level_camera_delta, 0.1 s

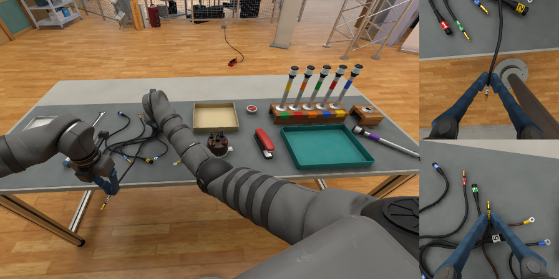R -245 587 651, -25 84 49, 89 0 45, 6. L -318 548 300, 0 100 0, 98 0 -19, 5. Camera 605, 0 72 69, 100 0 0

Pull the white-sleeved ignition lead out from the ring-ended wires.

R498499506502498502494 L499500495500500500495
